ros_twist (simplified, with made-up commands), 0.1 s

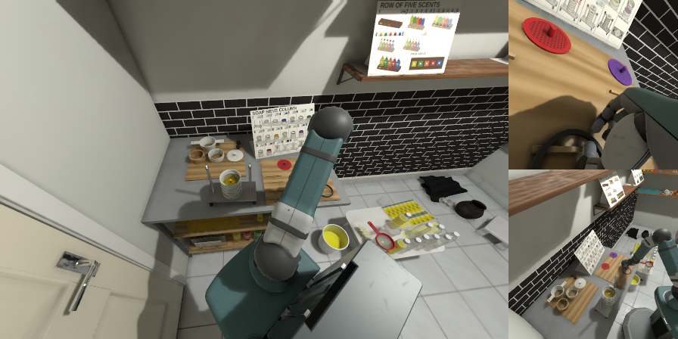R 252 -449 810, -3 7 -100, 36 -93 -8, 7, tips 17 31 106, 18 63 108, 6 43 74. Base. Head -39 49. Camera 0 124 1598, 51 -42 -75, -63 -77 0

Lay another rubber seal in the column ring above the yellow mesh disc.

twist: {linear: {x: 0.000, y: 0.000, z: 0.000}, angular: {x: 0.00, y: 0.00, z: 0.00}}
gripper: {position: 0.000}
thumb: {thumb_x: 0.000, thumb_y: 0.000, thumb_z: 0.000}
index: {index_x: 0.000, index_y: 0.000, index_z: 0.000}
middle: {middle_x: 0.000, middle_y: 0.000, middle_z: 0.000}
cmd_vel: {linear: {x: 0.000, y: 0.000}, angular: {z: 0.00}}
head: {pan: 0.00, tilt: 0.00}
